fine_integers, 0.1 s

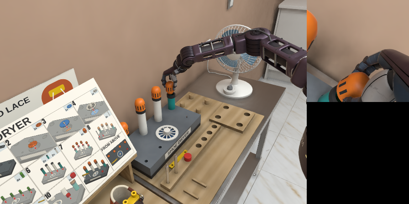R 593 -414 206, 0 0 -100, 90 -43 0, 35, tips 13 17 104, 21 63 105, 5 64 105, -8 35 47, -18 35 43. Base. Camera 322 514 794, 30 -77 -57, -95 -31 -8
59316,-41382,20619,-26571,-16720,-26,3452,1301,1668,10431,2074,6348,10506,520,6412,10497,-836,3481,4730,-1810,3453,4346,0,0,0

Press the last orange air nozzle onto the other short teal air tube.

59226,-41509,20497,-26612,-16723,-69,1959,1629,4598,9518,1880,4922,10188,503,4984,10037,-865,3452,4779,-1775,3456,4348,-9,-7,1
